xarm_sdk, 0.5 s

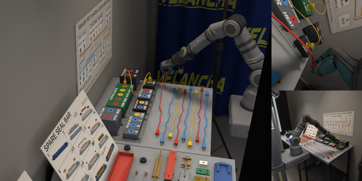R 523 -251 85, 1 -46 -89, 99 -14 9, 3, tips 13 27 104, 13 49 105, 5 38 53. Base. Camera 342 1757 969, 15 -88 -44, -98 -19 3
arm.set_servo_cartesian([523.2, -250.5, 84.5, 174.4, 26.7, 79.5])
arm.set_gripper_position(35)
arm.move_thumb(12.5, 27.4, 104.3)
arm.move_index(13.2, 48.8, 105.3)
arm.move_middle(5.0, 37.9, 52.6)
base.move(0.0, 0.0, 0.0)

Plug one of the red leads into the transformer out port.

arm.set_servo_cartesian([571.9, -247.5, 142.6, 171.9, 3.0, 71.1])
arm.set_gripper_position(0)
arm.move_thumb(15.5, 51.2, 94.4)
arm.move_index(18.1, 25.8, 94.4)
arm.move_middle(5.0, 37.9, 52.4)
base.move(0.2, -0.2, 0.0)
